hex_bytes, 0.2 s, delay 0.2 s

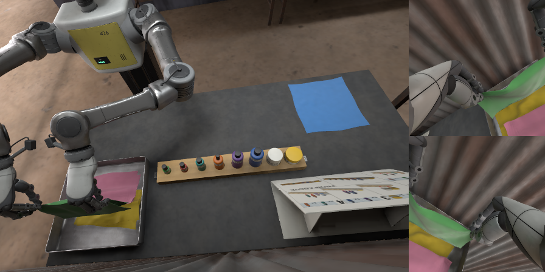R -574 553 106, 1 99 -17, 7 -17 -98, 0, tips 16 37 134, 25 49 134, 7 52 135, -12 51 132. L -378 553 119, 1 98 -17, -7 17 98, 0, tips 17 -40 134, 25 -55 135, 6 -56 135, -11 -51 131. Base. Camera 759, -11 86 49, 99 12 0

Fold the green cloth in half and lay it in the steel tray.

7F491586A7B38057FFFFF8008008008008008008008008008008008008046F18718527FB803FFF800800800800800800800800800800800800800800800
